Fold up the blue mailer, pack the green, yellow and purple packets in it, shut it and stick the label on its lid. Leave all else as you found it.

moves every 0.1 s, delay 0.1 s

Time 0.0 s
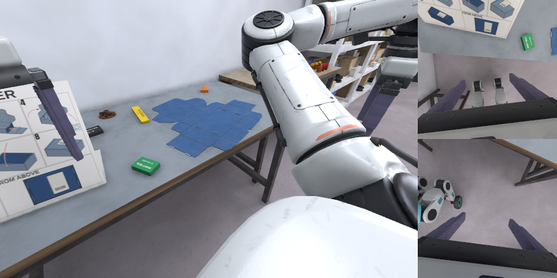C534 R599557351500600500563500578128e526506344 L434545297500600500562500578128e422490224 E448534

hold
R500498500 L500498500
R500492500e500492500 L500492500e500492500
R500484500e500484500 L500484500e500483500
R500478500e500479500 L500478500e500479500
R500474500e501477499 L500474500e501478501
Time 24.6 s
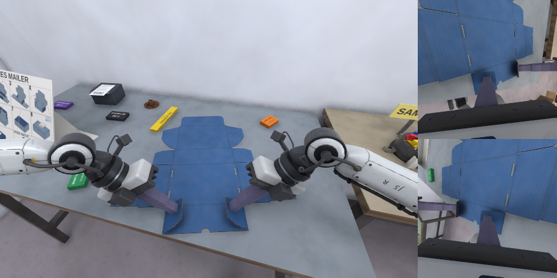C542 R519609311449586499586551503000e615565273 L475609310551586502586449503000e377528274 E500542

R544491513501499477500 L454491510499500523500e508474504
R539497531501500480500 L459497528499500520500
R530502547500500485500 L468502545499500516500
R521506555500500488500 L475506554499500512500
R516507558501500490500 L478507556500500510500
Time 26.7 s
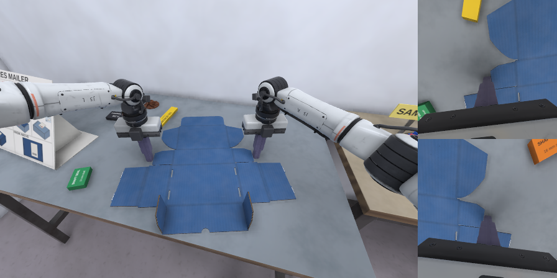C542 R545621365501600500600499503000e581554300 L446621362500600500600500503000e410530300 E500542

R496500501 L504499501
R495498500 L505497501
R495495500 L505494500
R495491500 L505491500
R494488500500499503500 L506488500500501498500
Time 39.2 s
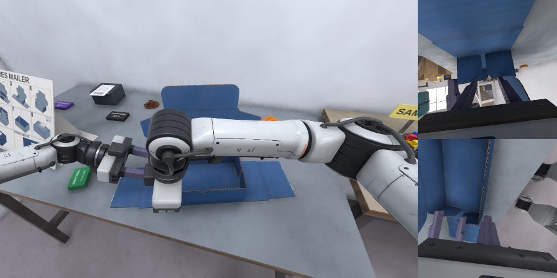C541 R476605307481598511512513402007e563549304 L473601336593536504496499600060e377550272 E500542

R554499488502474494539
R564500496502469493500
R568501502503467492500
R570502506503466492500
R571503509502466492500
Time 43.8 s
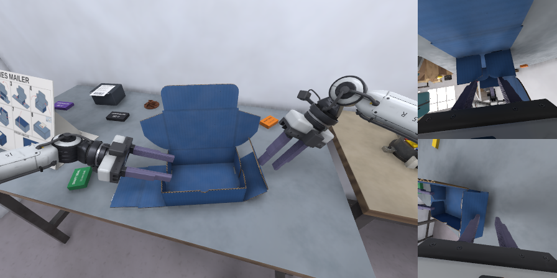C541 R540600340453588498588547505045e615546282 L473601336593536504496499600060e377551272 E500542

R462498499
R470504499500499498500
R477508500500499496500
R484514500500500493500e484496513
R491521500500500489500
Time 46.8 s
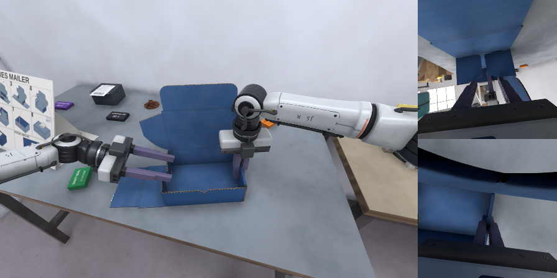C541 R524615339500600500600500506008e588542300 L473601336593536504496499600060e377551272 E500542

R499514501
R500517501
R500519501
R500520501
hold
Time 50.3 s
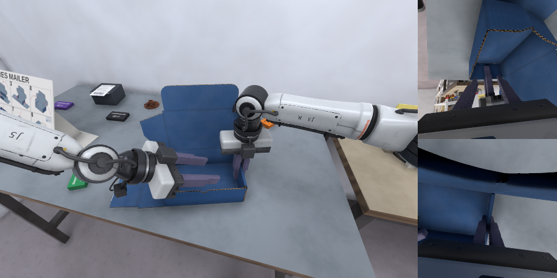C541 R524615339500600500600500506009e588542300 L502593328573556538454499589053e401503287 E500542

L500501502500500500496
hold
L500501501500500500496
hold
L500501501500500500496
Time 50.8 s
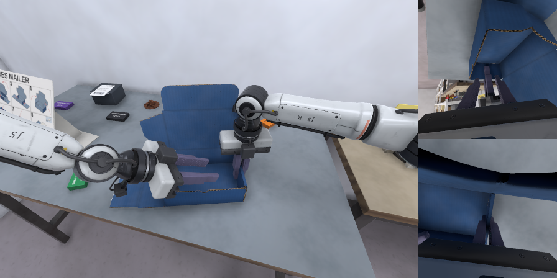C541 R524615339500600500600500506009e588542300 L502593328573556538454500589045e401503287 E500542

hold
L500501501500500500496
hold
L500501501499500500496
hold
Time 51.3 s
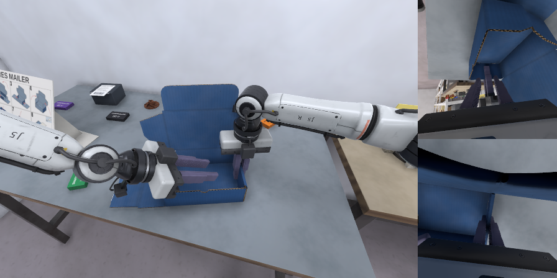C541 R524615339500600500600500506009e588542300 L502593328573556538454499589033e401503287 E500542

L500501501500500500496
hold
L500501501500500500496
hold
L500501501500500500496
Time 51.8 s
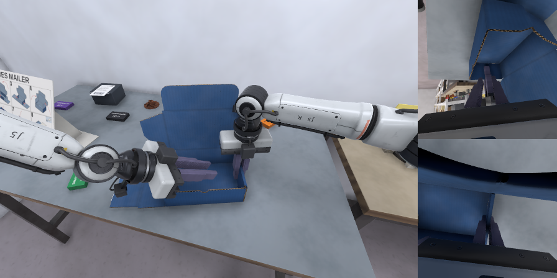C541 R524615339500600500600500506009e588542300 L502593328573556538454500589025e401503287 E500542

hold
L500501501500500500496
hold
L500501501499500500496
hold
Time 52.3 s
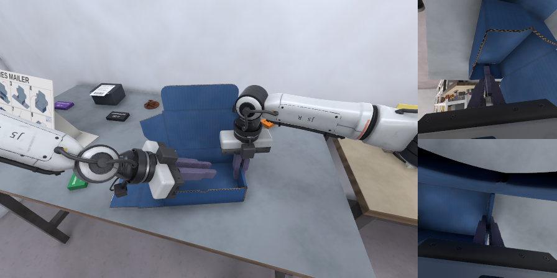C541 R524615339500600500600500506009e588542300 L502593328573556539454499589013e401503287 E500542

L500500501500500500497
hold
L500501501500500500497
hold
L500501501500500500497
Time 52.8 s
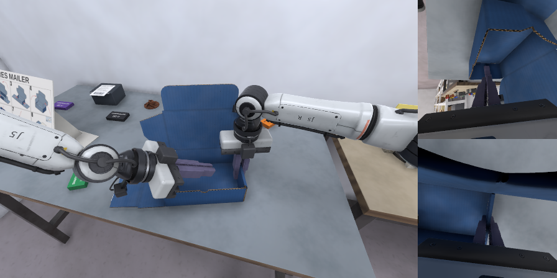C541 R524615339500600500600500506009e588542300 L502593328573556538454500589005e401503287 E500542

hold
hold
L508501501
L521501502
L534502504
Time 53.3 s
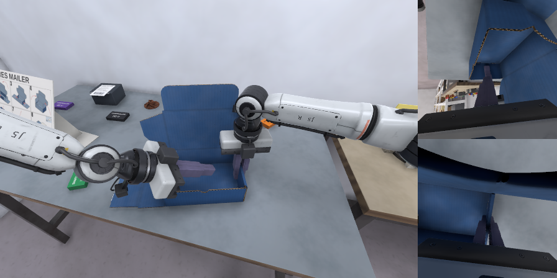C541 R524615339500600500600500506009e588542300 L505593328573556539454499589000e406502290 E500542

L542502504
L540505503
L532511503
L520514502
L507514501e510510507
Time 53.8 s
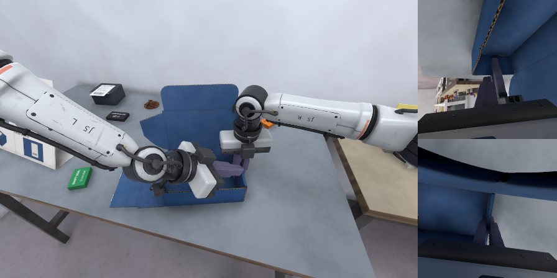C541 R524615339500600500600500506009e588542300 L524597329573556538454500589000e426503298 E500542

L499513501e502510505
L498518501e501512505
L498522501498500501500
R499509500500500500506 L498524501
L498526501
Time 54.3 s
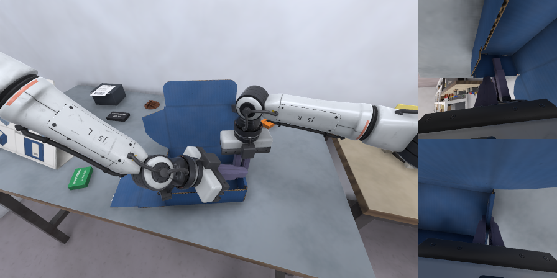C541 R525615339500600500600500506009e588542301 L525598330576552540454499589000e425507300 E500542

hold
hold
hold
hold
L498527501e507509505
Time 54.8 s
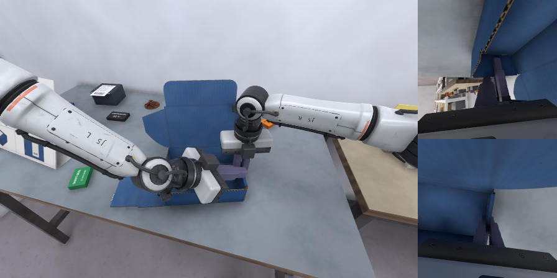C541 R525615339500600501600500506009e589542301 L525598330576551540454499589000e424508300 E500542

L498528501e505512506
L497529501e507509505
Le508509505
hold
hold
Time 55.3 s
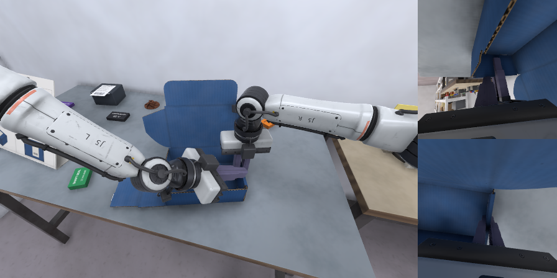C541 R524615340500600501600500506009e588542301 L525598330576550540454499589000e421511301 E500542

hold
R498507500
R496507500
hold
hold
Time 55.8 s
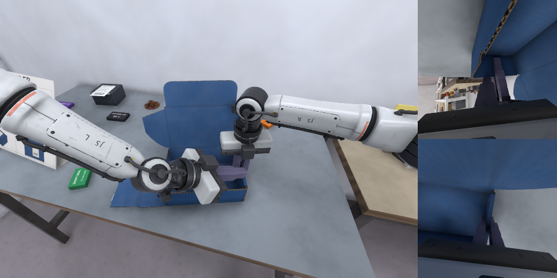C541 R524615340501600501600499506009e588542301 L525598330576550540454499589000e421511300 E500542

hold
R497506500499500500490 L499515501495500506540
R498505500500500500500 L498502501496501506540
R499504500 L489491501501506507540
R500503501 L477482501507512508540
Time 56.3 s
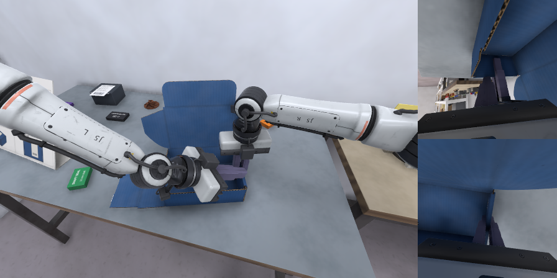C542 R524615338501600501600499506009e588542300 L524597329575555537456499590000e420505297 E500542

L466483500511518510540
L459490501513522511520
L455493500514525511500
L454496500514525512500
L453498500514525513500
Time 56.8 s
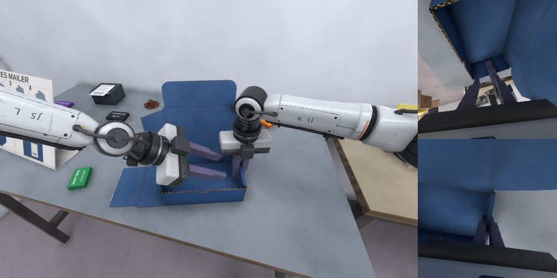C542 R524615339500600501600500505009e588542300 L503590329575562521496472596045e394509285 E500542

L452499500513525513500
L449502501512525513500e477513482
L448505501512524514500
L447508502512524515500
L445511503511524517500
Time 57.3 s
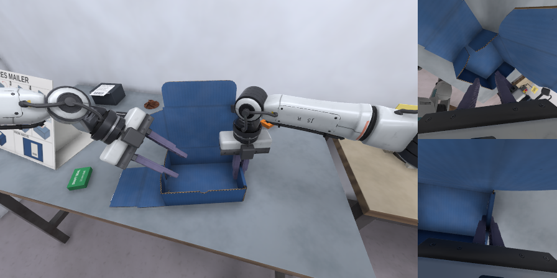C542 R524615339500600501600500506009e588542300 L475591329563577506547455576045e381516275 E500542

L445513503511524517500
L445514503511523517500
L445517502509522518500
L447519502507520518500
L451522503505517517500e497507498
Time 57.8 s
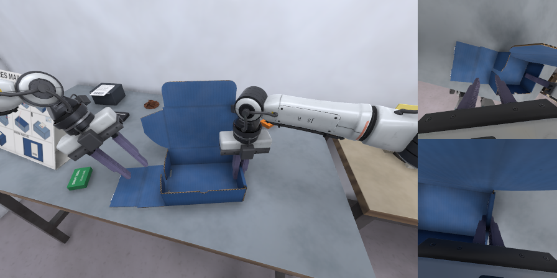C542 R524615339500600501600500506009e588542300 L444599331537593501586466537045e377518271 E500542

L453525502503515517500e498511501
L455527502502514517500
L459527502502512516500e500509503
L468528501501509514500e501511505
L478527501501507510500
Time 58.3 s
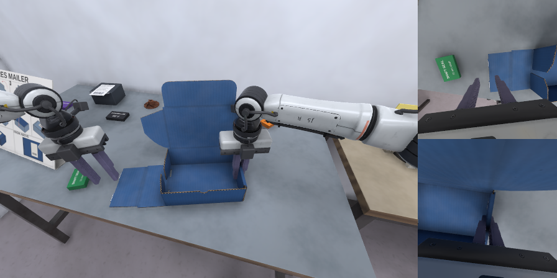C542 R524615339500600501600500506009e588542300 L419612332507600500599493511045e376524272 E500542

L495520502501504505500
L507513501500501502500
L507507500
L503503501
hold
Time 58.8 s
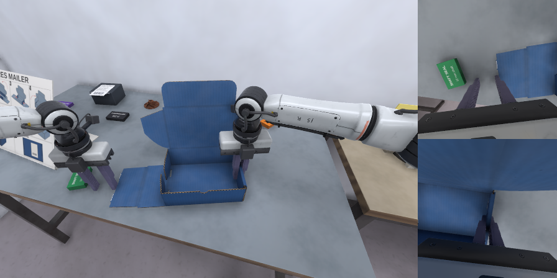C542 R524615339500600501600500506009e588542300 L418621332500600500600500506045e378526275 E500542

L500500500
hold
L502500501
L504499502
L504496502
L504492501
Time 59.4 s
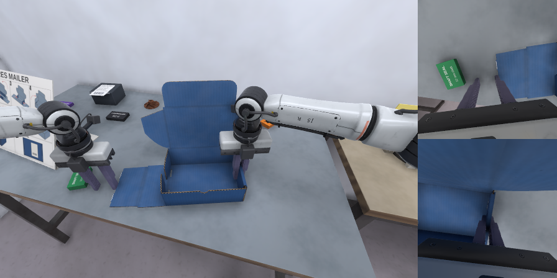C542 R524615339501600501600499505009e588542300 L419620333500600500600500506045e379525276 E500542

L505487501501500497500
L507485501501500495500
L510484501500500493500
L513483501500500491500
L517484501501500488500
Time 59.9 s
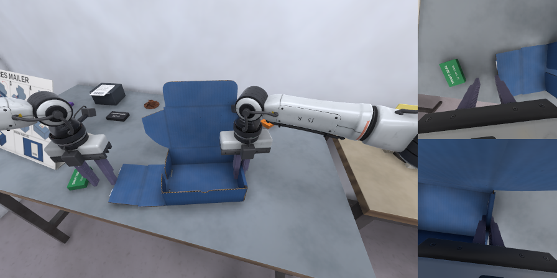C542 R525615339501600501600499505009e588542300 L421613333506600500600494506044e377524272 E500542

L520487501501500486500
L522490502501500485500
L522496502501500485500
L518508501501500488500
L514518501500500491500
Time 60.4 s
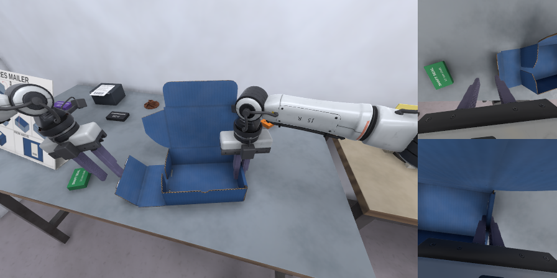C542 R524615339501600501600499505009e588542300 L430607334531595502595469506045e373528269 E500542

L511521501500500494500e501508503
L511516501501500495500e502505504
L514498500501500494500
L517479501500500494500
L526470502500500494500
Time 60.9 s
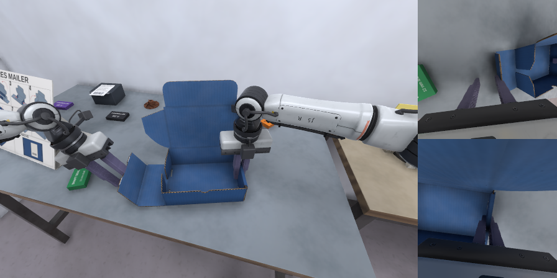C542 R525615339501600501600499505009e588542299 L436612334541591502591458506044e374529269 E500542

L534471502501500495500
L538477503
L540483503e515488519
L540491503e517488520
L538498503
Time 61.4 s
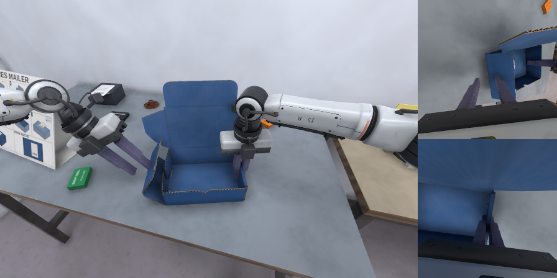C541 R524615339501600501600499505009e588542300 L456599335547588503588453505045e379524276 E500542

L530504502499500502500
L523507502499500504500
L515513502500500507500
L508520501500500511500
L506520501499500514500
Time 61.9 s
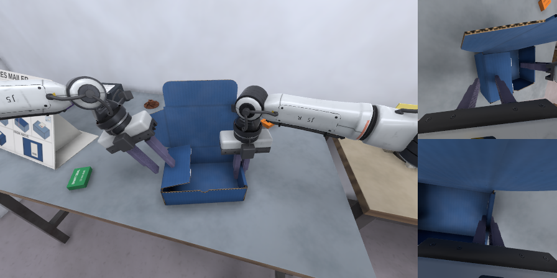C541 R524615339501600501600499505009e588542300 L469602336540592503592460506045e390521286 E500542

L505519501498500517500
L502519501498500518500
L500517501499500517500e537489519
L499516500500500516500
L498514500500500514500
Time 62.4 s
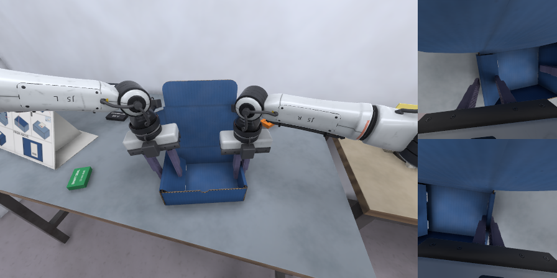C542 R524615339501600501600499505009e588542300 L471612336510599500599490506045e409516297 E500542

L498509500499500508500
hold
hold
hold
L499501500500500500460
L498500500500500500460
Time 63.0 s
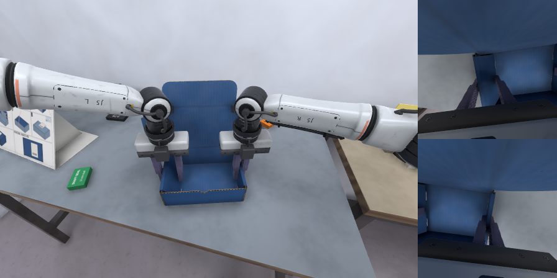C542 R524615339501600501600499505009e588542300 L471615336500600500600500506045e413517299 E500542

L495500500500500501460
L493499500
L494499500500500500490
L495500500500500501490
L498500500500500501494
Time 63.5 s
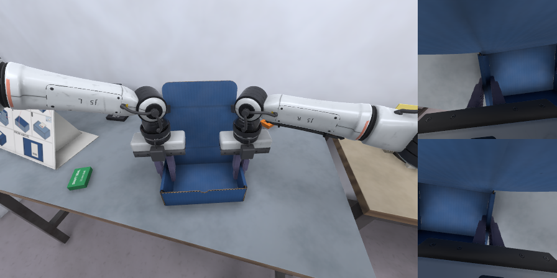C541 R524615339501600501600499505009e588542300 L468614336501600500600499506015e410516298 E500542

L499500501500500501483
L500500501
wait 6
L500499500
hold
hold
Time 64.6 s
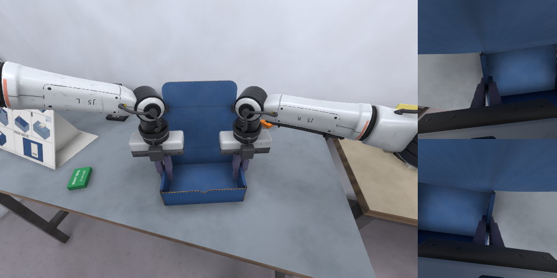C542 R524615339500600501600500506009e588542300 L468614336500600500600500506009e411516298 E500542

hold
L500504500
L500508500
L500512500
L500516500
L500519500
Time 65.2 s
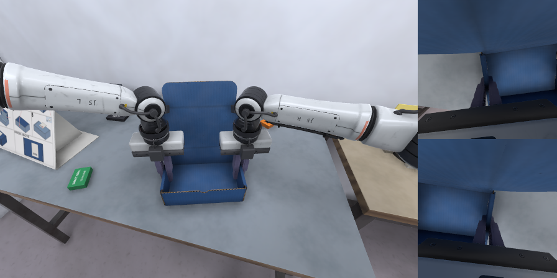C541 R524615339500600501600499505009e588542300 L468614336500600500600500506009e411517298 E500542

L500521500
hold
L500521500
hold
hold
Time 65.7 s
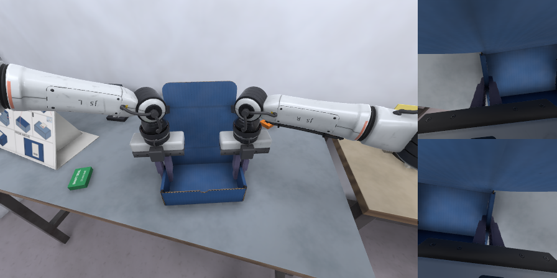C541 R524615339500600501600499505009e588542300 L468614337500600500600500506009e411517299 E500542

R500502502 L500502502
hold
hold
hold
R500500500500500500500 L500500500500500500500
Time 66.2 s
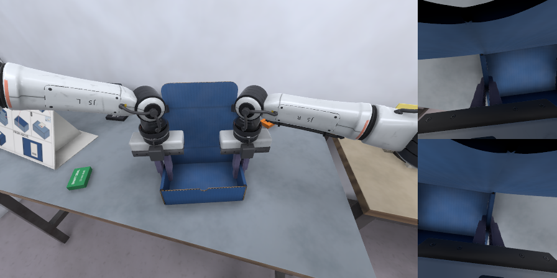C541 R524615339500600501600500505009e588542300 L468614336500600500600500506009e411517298 E500542

hold
hold
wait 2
R500500501500500500536 L500500500500500500540
L500500500500500500540
R500500500 L500500500500500500540
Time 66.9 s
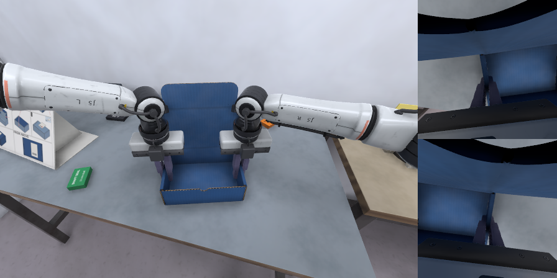C542 R524615339500600501600500505009e588542300 L468614336500600500600500506009e410517298 E500542

L500500500500500500540
L500501500500500500540
L500501500500500500523
hold
hold
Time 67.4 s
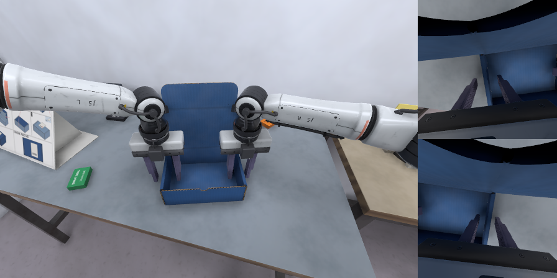C542 R524615339500600501600500505045e588542300 L468614336500600500600500506060e410517298 E500542

R500493499 L500497499
R500479499 L500491498
R500463498 L500477498
R500449496499499500500 L501457499
R504451483 L501449489
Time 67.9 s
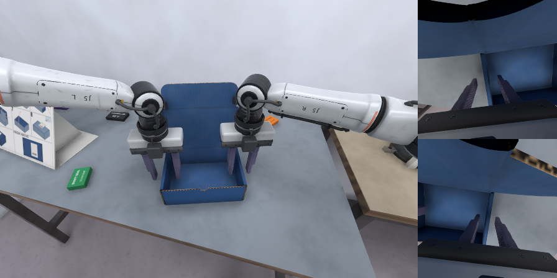C542 R524603338500600501600500506045e589535299 L468607335500600501600500506060e409512295 E500542

R511464462 L500456471e488474483
R516476449 L499466457e485476480
R516481448500501499500 L499474452e485480480
R513485456 L499482456
R510489468 L499488468
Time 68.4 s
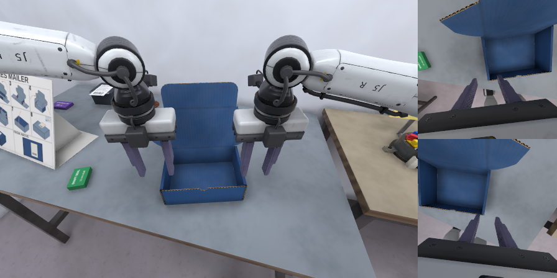C542 R530586317501600502600499506045e602528292 L467586317500600501600499506060e400500285 E500542

R506494481 L500493481
R502498492 L500497492
L500500498
R500501500
hold
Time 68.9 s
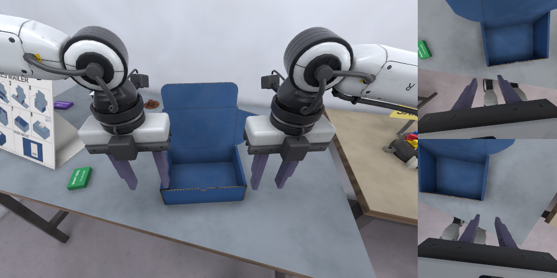C542 R532583309501600501600499505045e604527291 L467583310500600501600500506060e399498283 E500542

hold
hold
R500500499
hold
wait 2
B505500500
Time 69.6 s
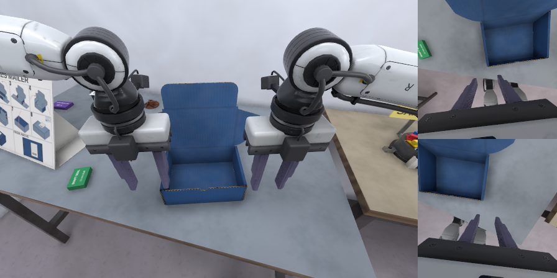C542 R532583309501600501600499505045e604527291 L467583310500600500600500506060e399499283 E500542

B517500500
B531500500
B539500500
B536500500
B523500499
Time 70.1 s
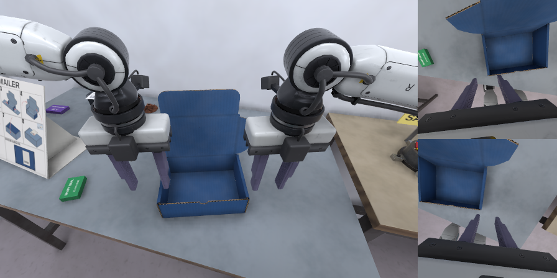C542 R532583309501600501600499505045e604527292 L467583310500600500600500506060e399499284 E500542

hold
hold
hold
hold
hold
